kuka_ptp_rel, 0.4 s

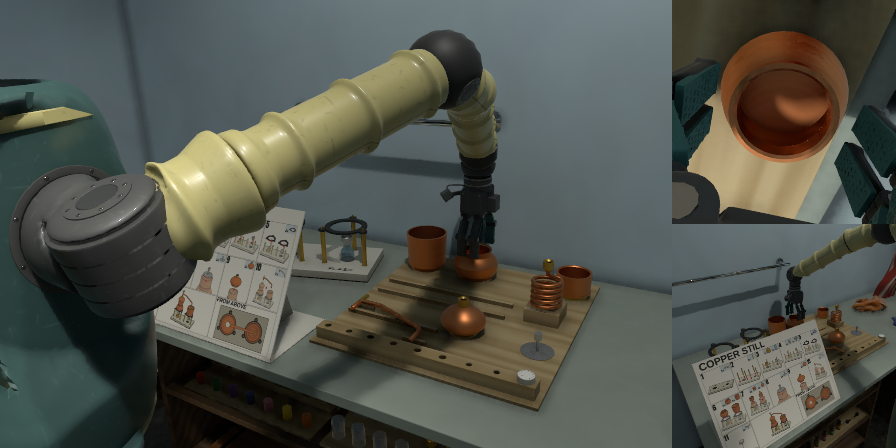R joints 109 18 31 61 -42 -60 -74, 962 -242 846, -1 0 -100, 100 6 -1, 92. Torso joints 620. Camera -267 -781 1397, 74 58 -34, 60 -80 -6

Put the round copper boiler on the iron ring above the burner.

PTP_REL {A1 -0.43, A2 -0.07, A3 0.01, A4 -0.41, A5 0.09, A6 0.02, A7 -0.22}
GRIP(52.1)
